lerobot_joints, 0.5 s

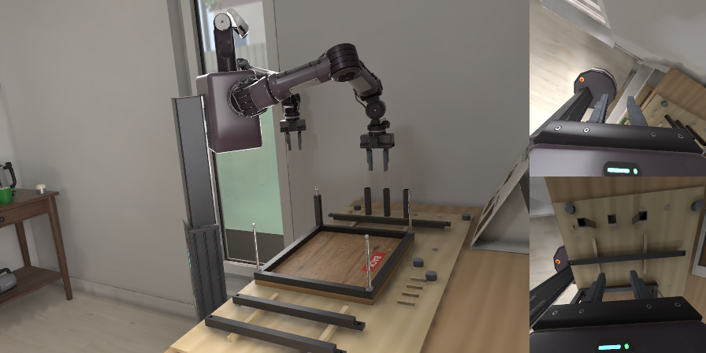R joints 111 37 -122 93 -69 15 -77, 520 -209 225, 0 1 -100, 67 -74 0, 44. L joints 131 56 -130 131 -73 14 45, 370 230 270, 0 0 -100, 91 -41 0, 34. Torso joints 858. Base. Camera -299 -1605 564, 27 94 -21, 95 -29 -9
{"right_j1.pos": 110.8, "right_j2.pos": 36.9, "right_j3.pos": -122.1, "right_j4.pos": 93.4, "right_j5.pos": -69.4, "right_j6.pos": 15.4, "right_j7.pos": -77.4, "right_grip.pos": 40, "left_j1.pos": 131.5, "left_j2.pos": 56.0, "left_j3.pos": -129.6, "left_j4.pos": 131.0, "left_j5.pos": -72.7, "left_j6.pos": 13.8, "left_j7.pos": 45.2, "left_grip.pos": 30, "t1.pos": 858.0, "forward.pos": 0.0, "left.pos": 0.0, "turn_left.pos": 0.0}

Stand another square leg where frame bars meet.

{"right_j1.pos": 101.4, "right_j2.pos": 21.3, "right_j3.pos": -124.6, "right_j4.pos": 64.9, "right_j5.pos": -65.8, "right_j6.pos": 22.3, "right_j7.pos": -86.9, "right_grip.pos": 40, "left_j1.pos": 131.5, "left_j2.pos": 56.0, "left_j3.pos": -129.6, "left_j4.pos": 131.1, "left_j5.pos": -72.7, "left_j6.pos": 13.8, "left_j7.pos": 45.3, "left_grip.pos": 30, "t1.pos": 858.0, "forward.pos": 0.0, "left.pos": -0.1, "turn_left.pos": 0.0}
